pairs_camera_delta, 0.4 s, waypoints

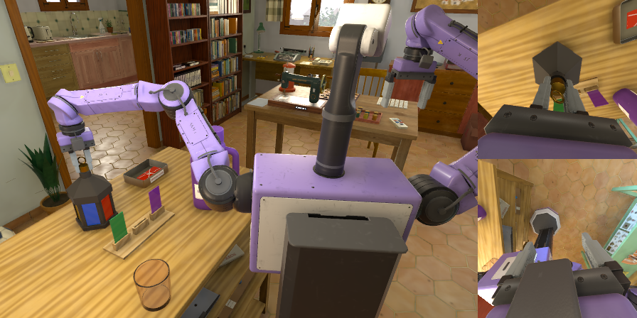R 480 -163 859, -1 88 48, 100 4 -6, 94. L -508 25 963, -1 88 47, 83 -26 49, 28. Base. Camera 706, 1 -88 -47

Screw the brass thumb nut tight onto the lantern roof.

R: position x=+0 y=+0 z=+0 | L: position x=+0 y=+1 z=-1 rotation rx=-0.6 ry=+40.8 rz=+22.1 grip=-27 | base forward=+0 left=+0 turn_left=+0.0
